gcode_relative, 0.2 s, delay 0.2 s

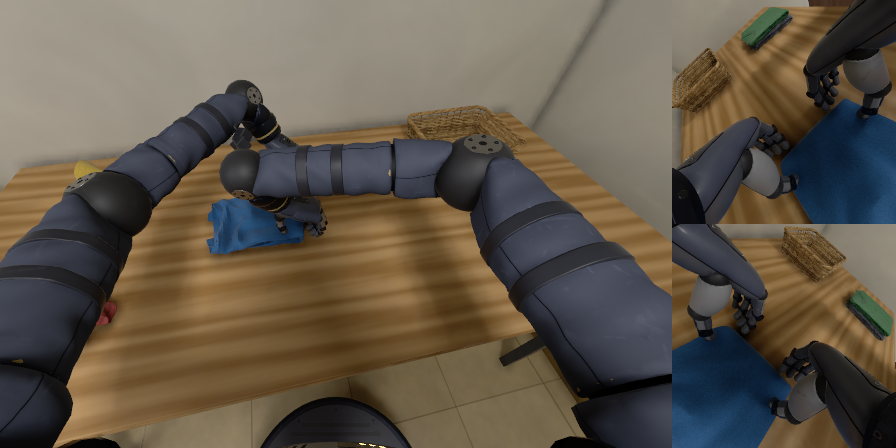R 510 88 38, 5 20 -98, 47 -87 -16, 39, tips 15 20 124, 21 74 125, 4 74 125, -13 75 122, -27 77 109. L 631 112 38, -10 16 -98, 2 99 16, 39, tips 15 -19 125, 21 -74 126, 4 -74 126, -13 -74 122, -28 -77 110. Base. Head 0 50. Camera 127 1 500, 64 0 -77, 0 -100 0

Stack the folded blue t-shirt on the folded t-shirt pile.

T1 G91 G1 X0.0 Y0.0 Z0.0 A0.0 B0.0 C0.0 S39.5
T2 G91 G1 X-0.3 Y-0.6 Z-1.5
